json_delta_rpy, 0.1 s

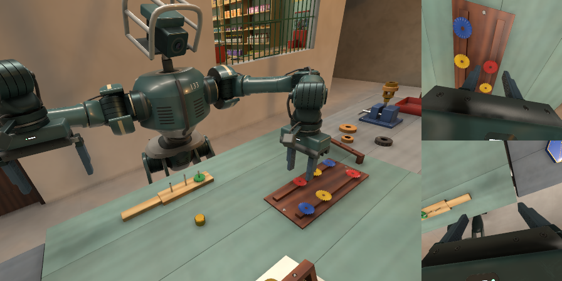R 358 -360 166, 1 0 -100, 0 -100 0, 110. L 507 196 55, 0 1 -100, -99 -12 0, 48. Base. Camera 833 -189 415, -82 33 -47, 42 90 -10

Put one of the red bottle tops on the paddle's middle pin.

{"left": {"position": {"x": 1.3, "y": 0.0, "z": -7.8}}}
